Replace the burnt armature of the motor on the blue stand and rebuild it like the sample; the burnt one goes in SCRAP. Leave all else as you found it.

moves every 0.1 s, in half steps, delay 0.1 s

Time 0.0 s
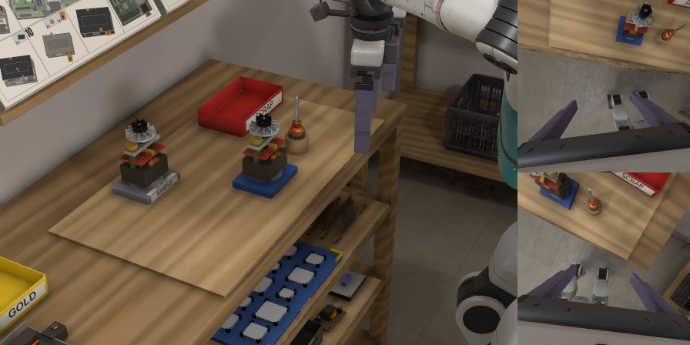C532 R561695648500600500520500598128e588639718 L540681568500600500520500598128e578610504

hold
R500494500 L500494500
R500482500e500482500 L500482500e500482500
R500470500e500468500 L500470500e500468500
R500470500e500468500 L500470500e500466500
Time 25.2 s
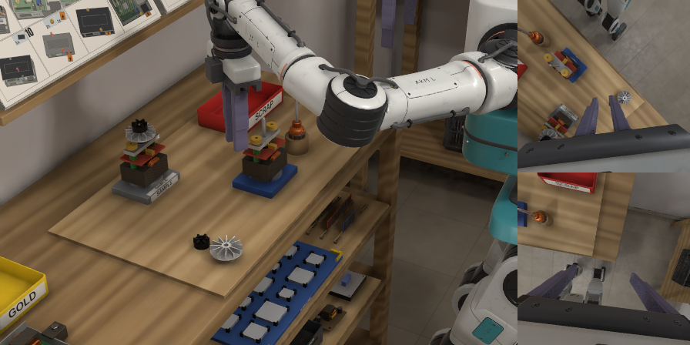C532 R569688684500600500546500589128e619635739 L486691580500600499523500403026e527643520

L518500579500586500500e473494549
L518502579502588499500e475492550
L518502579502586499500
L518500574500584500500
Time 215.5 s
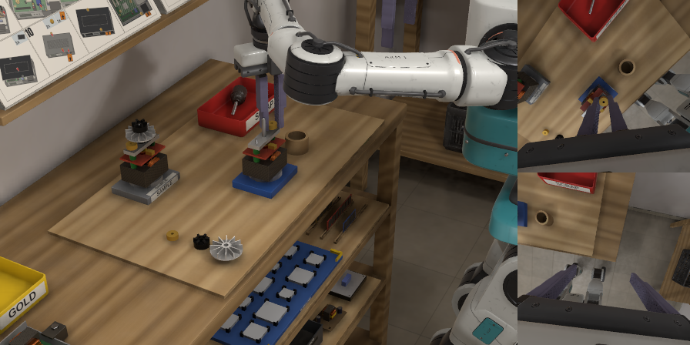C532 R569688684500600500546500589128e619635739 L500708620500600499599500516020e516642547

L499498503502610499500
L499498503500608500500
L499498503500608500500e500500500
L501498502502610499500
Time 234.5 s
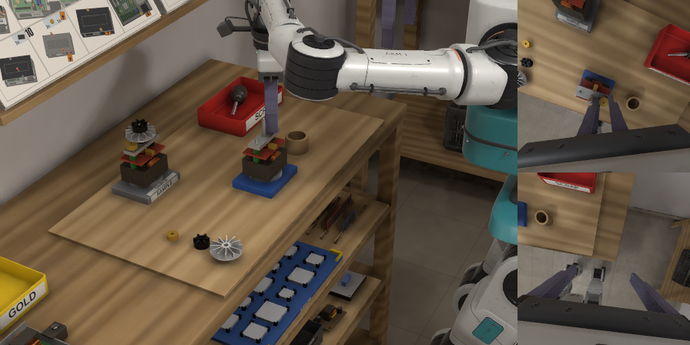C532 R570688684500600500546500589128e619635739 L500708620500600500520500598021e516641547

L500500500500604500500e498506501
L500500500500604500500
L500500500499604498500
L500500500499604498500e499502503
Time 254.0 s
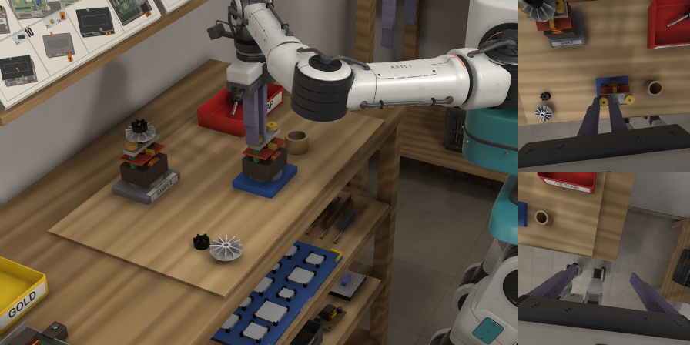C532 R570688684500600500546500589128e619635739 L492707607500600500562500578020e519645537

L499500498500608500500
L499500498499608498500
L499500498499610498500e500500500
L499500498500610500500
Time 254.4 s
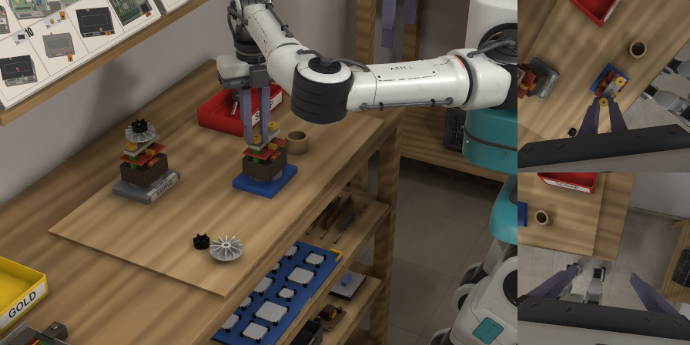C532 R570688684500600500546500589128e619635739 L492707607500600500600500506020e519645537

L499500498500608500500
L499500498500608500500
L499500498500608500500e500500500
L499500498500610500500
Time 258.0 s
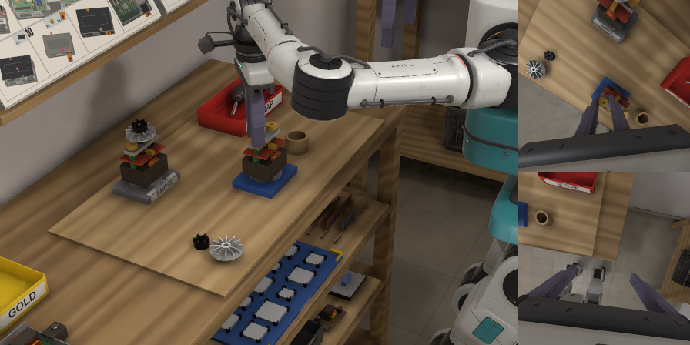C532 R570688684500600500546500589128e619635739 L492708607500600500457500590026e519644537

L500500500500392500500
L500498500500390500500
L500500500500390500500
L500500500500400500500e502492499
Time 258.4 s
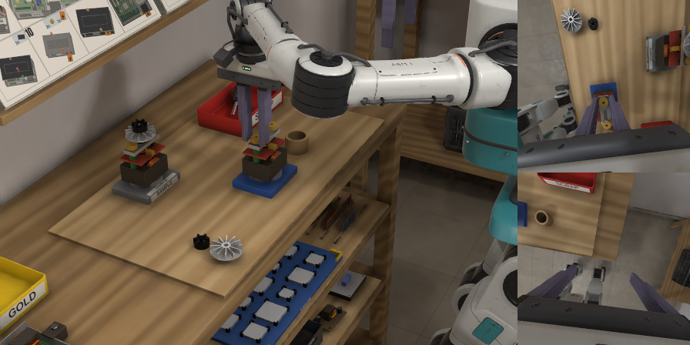C532 R570688684500600500546500589128e619635739 L492708607500600500404500529026e519643537

L500500500500438500500
L501500502500478500500
hold
L500500500500502500485
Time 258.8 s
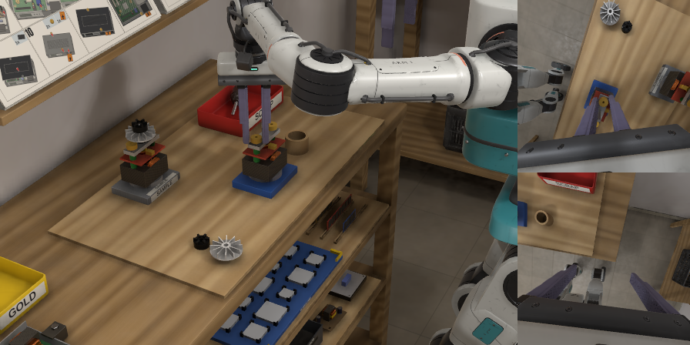C532 R569688684500600500546500589128e619635739 L492708607500600500400500501026e519642537

hold
hold
hold
hold
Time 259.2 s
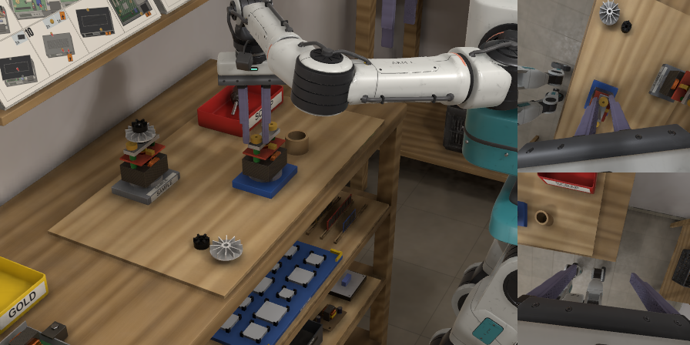C532 R570688684500600500546500589128e619635739 L492708607500600500400500502020e519642537

hold
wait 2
L500500500500546500500
L500500500500592500500
L500500500500606500500e501502497
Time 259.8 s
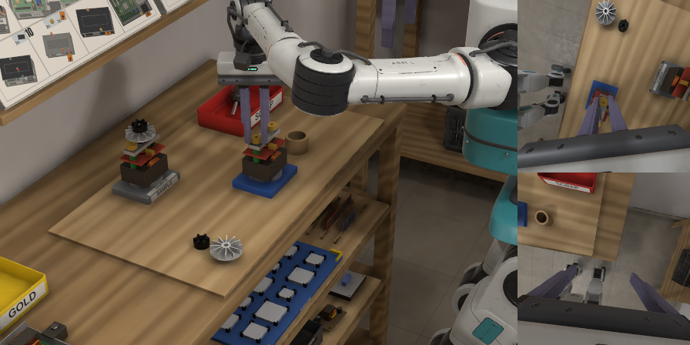C532 R570688684500600500546500589128e619635739 L492708607500600500403500526020e519643537

L500500500500608500500
L500500500500610500500
L500500500500610500500e501502497
L500500500500608500500
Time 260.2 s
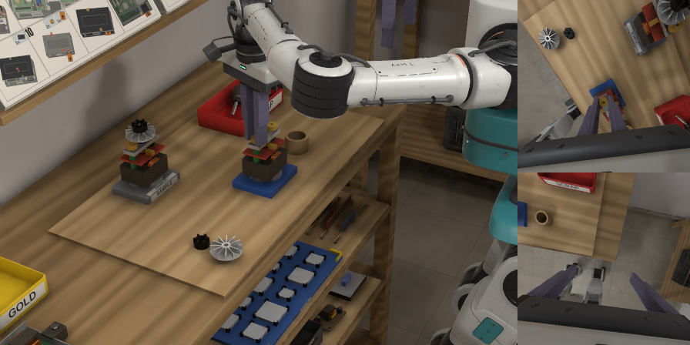C532 R569688684500600500546500589128e619635739 L492708607500600500454500589020e519643537

L500500500500608500500
L499500498500610500500
L499500498500610500500e500500500
L499500498500608500500
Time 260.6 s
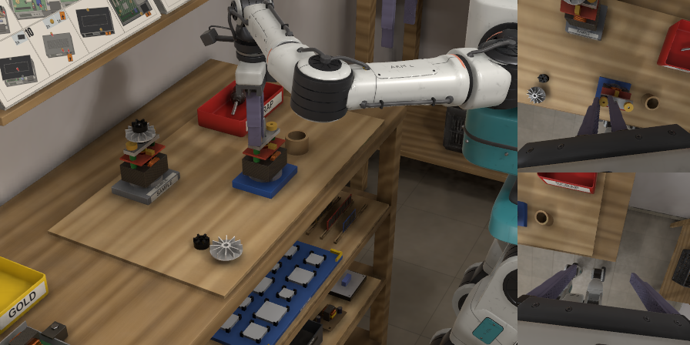C532 R570688684500600500546500589128e619635739 L492708607500600500535500594020e519644537

L499500498500608500500
L499500498500610500500
L499500498499610498500e500500500
L499500498499608498500
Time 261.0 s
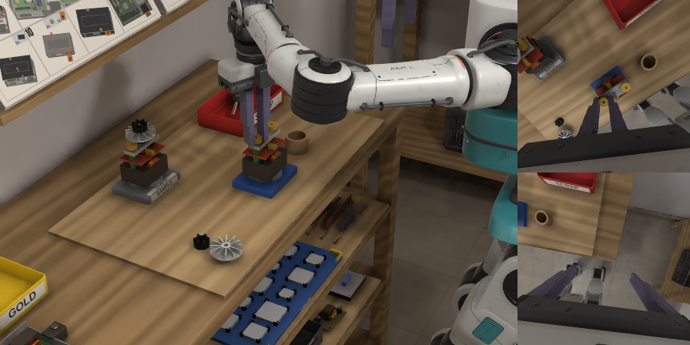C532 R570688684500600500546500589128e619635739 L492708607500600500593500536020e519645537

L499500498500608500500
L499500498500608500500e500500500
L499500498500610500500
L499500498500610500500
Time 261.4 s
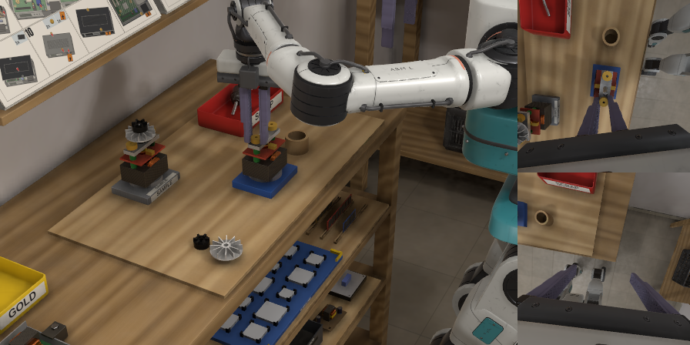C532 R570688684500600500546500589128e619635739 L492708607500600500590500456020e518646537

L499500498500608500500
L499500498500608500500e500500500
L499498498500610500500
L499498498500610500500
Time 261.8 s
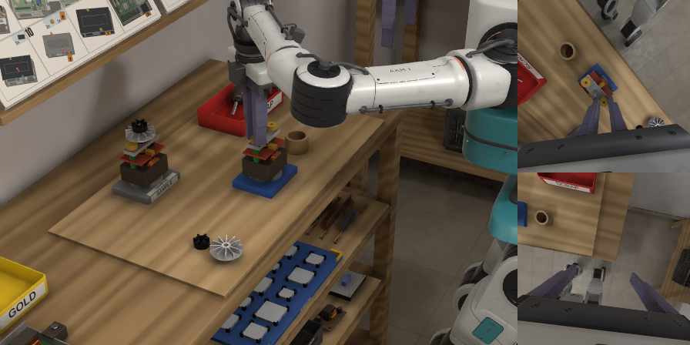C532 R570688684500600500546500589128e619635739 L492708607500600500527500404020e518647537

L499498498500608500500e499498503
L497498499500608500500
L497498499500602500510
L499498498500562500506
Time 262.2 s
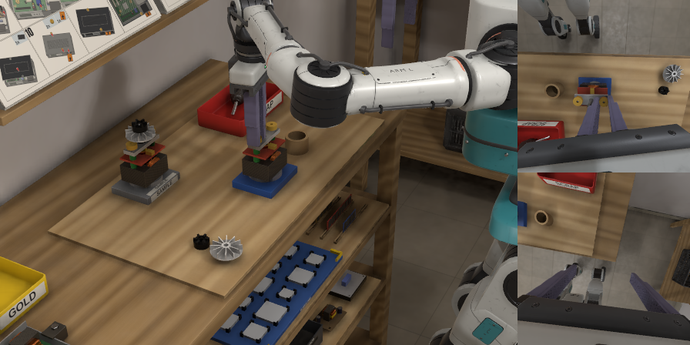C532 R570688684500600500546500589128e619635739 L492708607500600500447500415020e518647537

L499498498500520500500
hold
L500500500500492500500
L501502502500454500500e499494503
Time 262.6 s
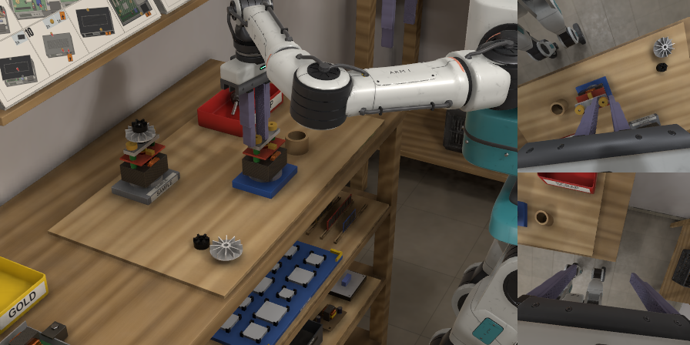C532 R569688684500600500546500589128e619635739 L492707607500600500433500425026e518647537

L501502502500412500500
L498500501500394500500
L500500500500392500500e500498500
L500500500500392500500
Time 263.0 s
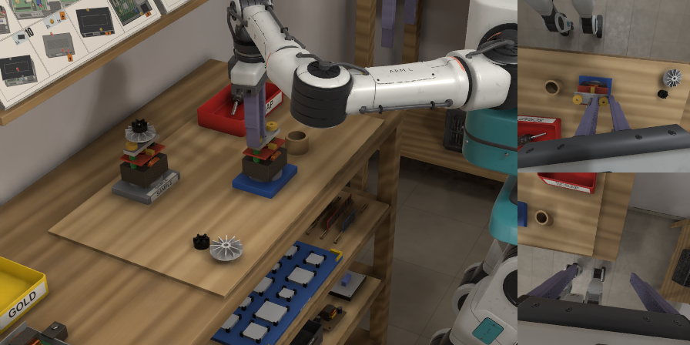C532 R570688684500600500546500589128e619635739 L492708607500600500492500400026e518647537

L500500500500390500500
L500500500500390500500e502494496
L500500500500392500500
L500500500500392500500
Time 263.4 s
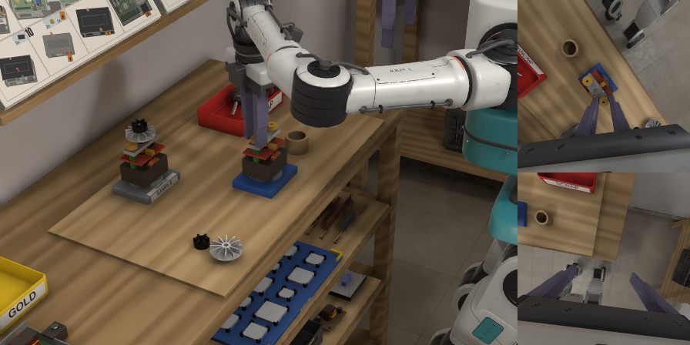C532 R570688684500600500546500589128e619635739 L492708607500600500569500428026e519646537

L500500500500390500500e500496500
L500500500500390500500
L500500500500392500500
L500502500499392498500e499496503
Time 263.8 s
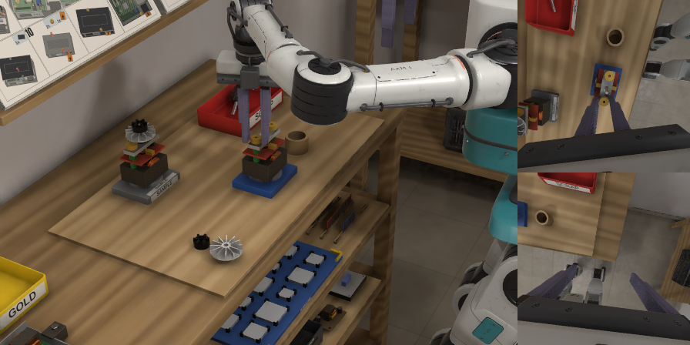C532 R570688684500600500546500589128e619635739 L492708607500600500600500503026e519646536

L500500500500390500500
L500498500500390500500
L502500499500392500500e502492499
L500500500500392500500
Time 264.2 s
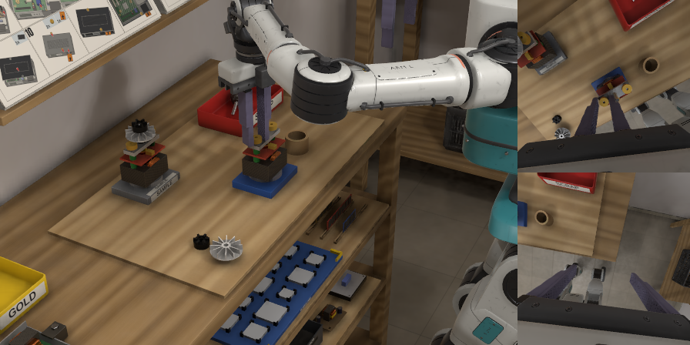C532 R570688684500600500546500589128e619635739 L492708607500600500565500576026e519644537

L500500500500392500500
L500500500500390500500
L500500500500390500500e502492499
L500500500500392500500
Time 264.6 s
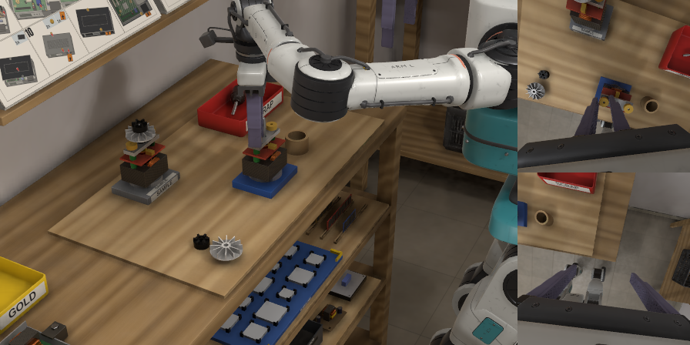C532 R569688684500600500546500589128e619635739 L492708607500600500487500599026e519644537

L500500500500392500500
L500500500502390499500
L500500500500390500500e502494496
L500500500500392500500
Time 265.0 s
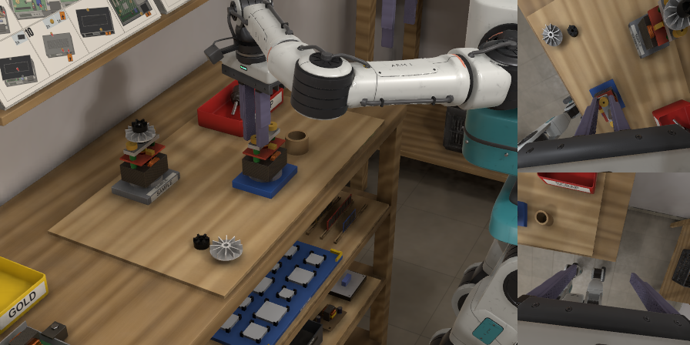C532 R569688684500600500546500589128e619635739 L492708607500600500418500557026e519643537

L501500502500400500500
L500500500500438500500
L500500500500478500500
hold
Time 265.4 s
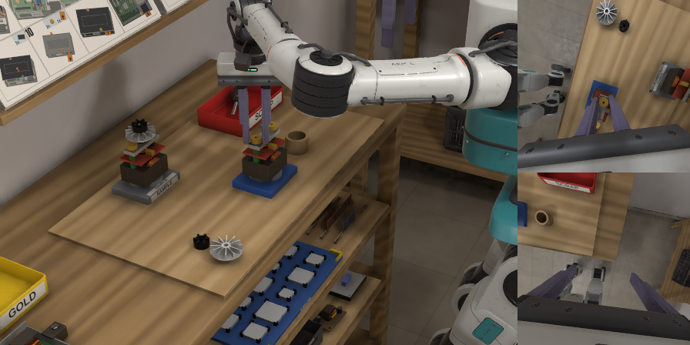C532 R569688684500600500546500589128e619635739 L492708607500600500400500502026e519643537

L500500500500500500485
hold
hold
hold
hold
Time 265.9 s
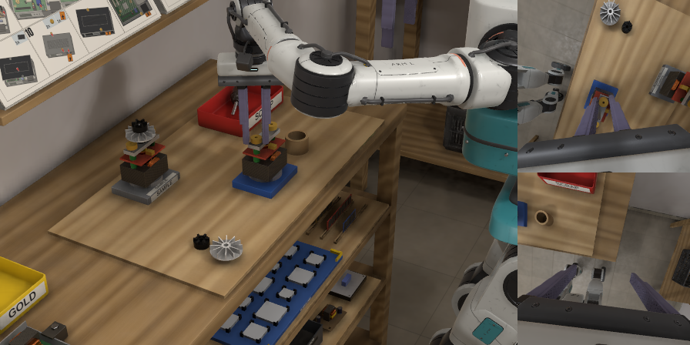C532 R570688684500600500546500589128e619635739 L492708607500600500400500501020e519643537

hold
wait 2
L498500501500546500500e500498500
L498500501500594500500
L498500501500608500500
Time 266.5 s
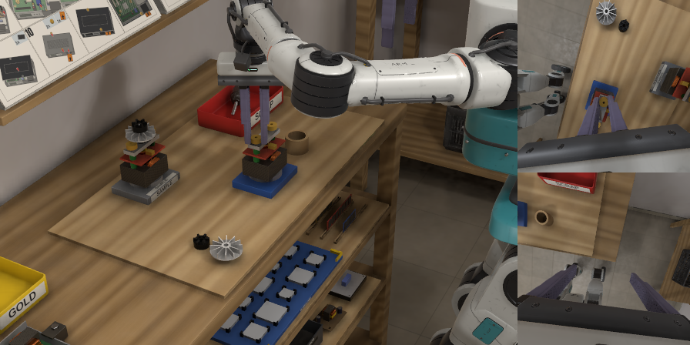C532 R570688684500600500546500589128e619635739 L492708607500600500403500525020e519643537

L500500500500608500500e500500500
L500500500500610500500
L500500500502610499500
L500500500502608499500
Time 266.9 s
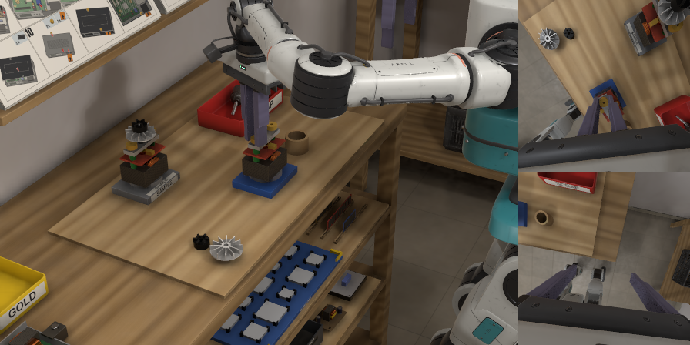C532 R569688684500600500546500589128e619635739 L492708607500600500454500589020e519644537

L500500500500608500500e500500500
L500500500500610500500
L500500500500610500500
L500500500500608500500
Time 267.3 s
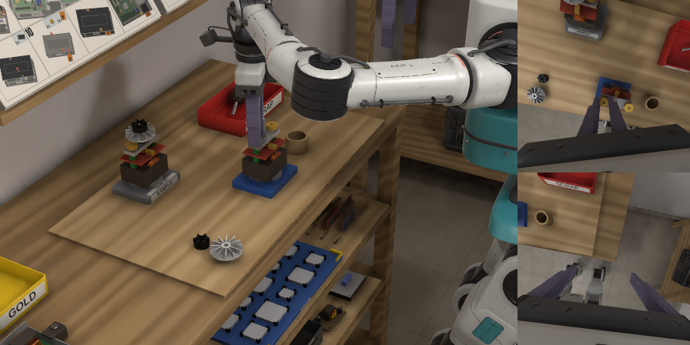C532 R570688684500600500546500589128e619635739 L492708607500600500535500594020e519645537

L501500497500608500500e500500500
L501500497500610500500
L499500498500610500500
L499498498500608500500e500500500
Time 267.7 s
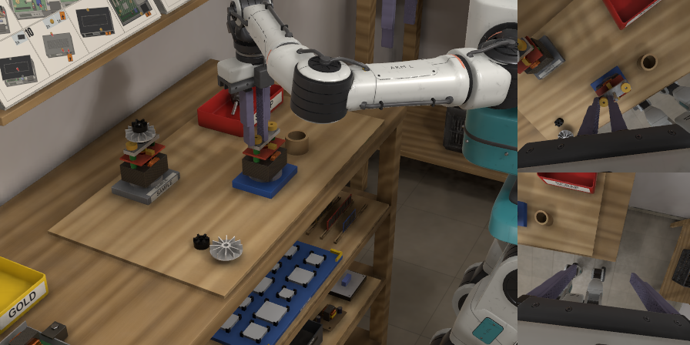C532 R570688684500600500546500589128e619635739 L492708607500600500593500536020e518646537

L499498498500608500500
L499498498500610500500
L499498498500610500500e500500500
L499498498500608500500
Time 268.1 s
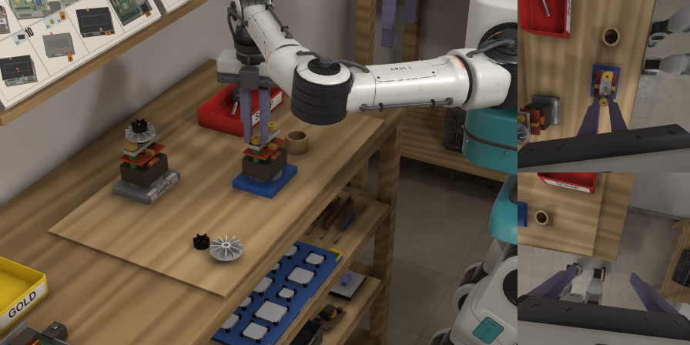C532 R569688684500600500546500589128e619635739 L492708607500600500589500455020e518646537

L499498498500608500500
L499498498500608500500
L497498499500608500500e500500500
L497498499500610500500
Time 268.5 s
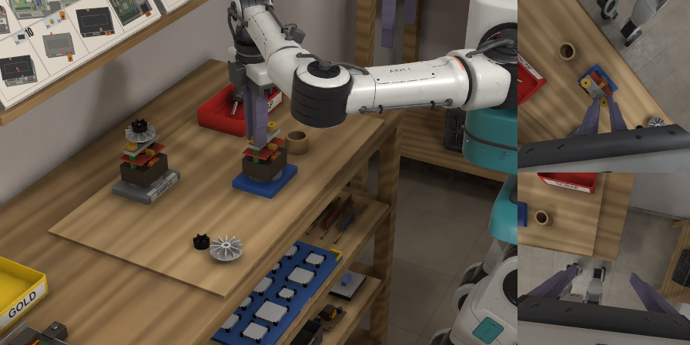C532 R570688684500600500546500589128e619635739 L493708607500600500527500404020e518647537

L497498499500610500500
L497498499500608500500e500500500
L497498499500600500510
L497498499500562500506
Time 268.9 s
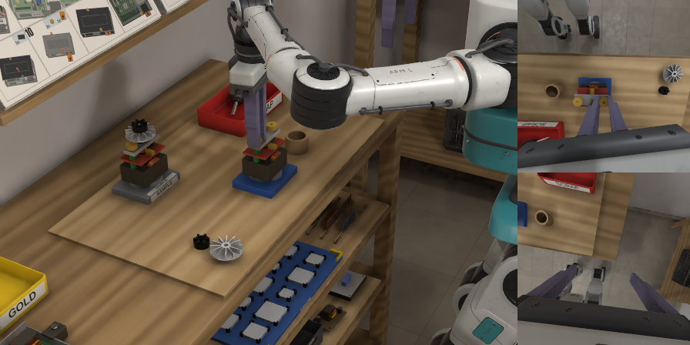C532 R570688684500600500546500589128e619635739 L493708607500600500448500415020e518647537

L497498499500522500500
hold
L501500502500492500500
L501502502500456500500e502494496
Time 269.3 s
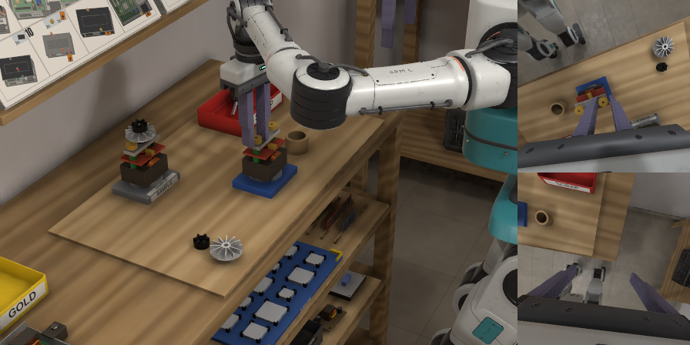C532 R569688684500600500546500589128e619635739 L492708607500600500433500425026e518648537

L500502500500418500500
L500500500500400500500
L500500500500396500500
L500500500500396500500e500496500
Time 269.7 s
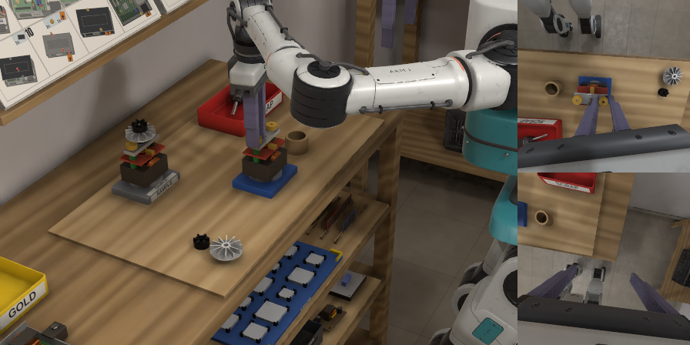C532 R569688684500600500546500589128e619635739 L492708607500600500489500401026e518647537

L500500500500398500500
L500500500500398500500
L500502500500396500500e502494496
L500500500500396500500
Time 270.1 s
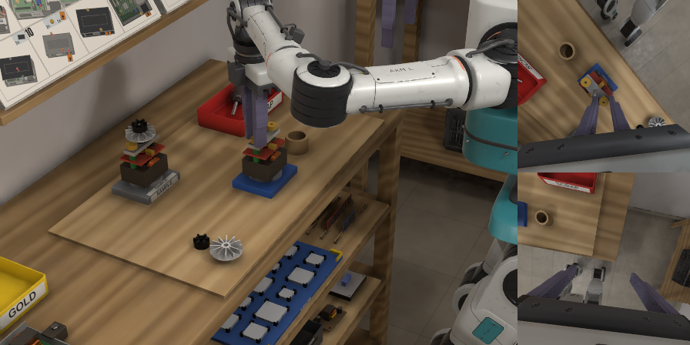C532 R570688684500600500546500589128e619635739 L492708607500600500563500422026e518646537

L500498500500398500500
L500500500500398500500
L500500500500398500500e499494503
L500500500500398500500
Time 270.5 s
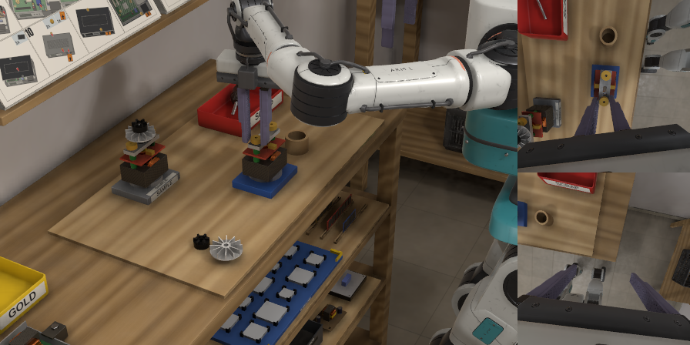C532 R569688684500600500546500589128e619635739 L492708607500600500599500490026e519646537

L500500500500396500500
L502500499500396500500
L500500500500398500500e502490499
L500500500500398500500
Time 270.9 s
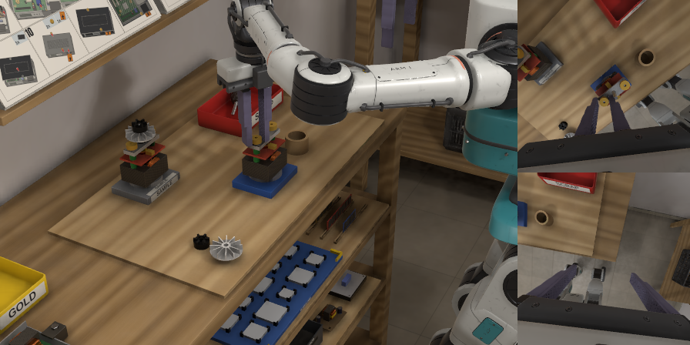C532 R569688684500600500546500589128e619635739 L492708607500600500577500563026e519645537

L500500500500396500500
L500500500502396499500
L500500500502398499500
L500500500500398500500e499494503
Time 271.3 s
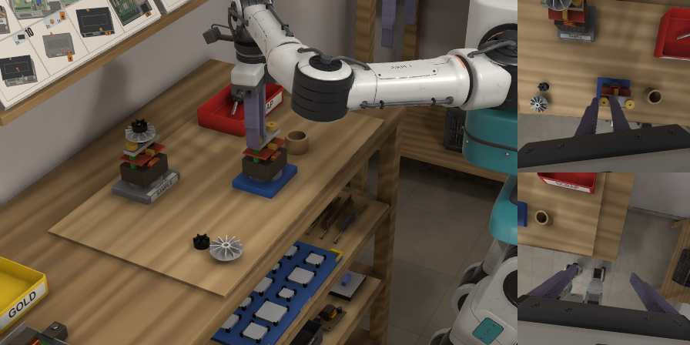C532 R569688684500600500546500589128e619635739 L492708607500600500509500600026e519645536

L500500500500398500500
L500500500500398500500
L500500500500404500500e502492499
L500500500500440500500
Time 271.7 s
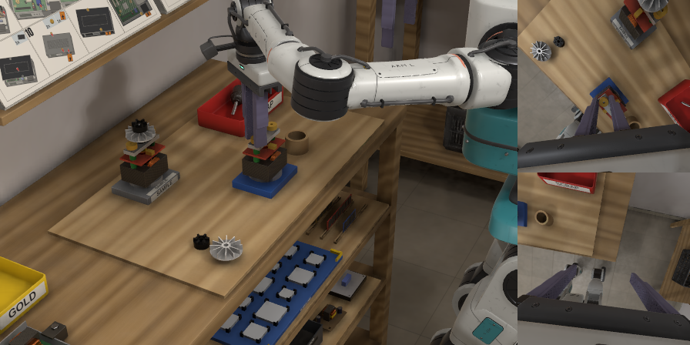C532 R570688684500600500546500589128e619635739 L492708607500600500437500577026e519643537

hold
hold
L500500500500500500485
hold
hold
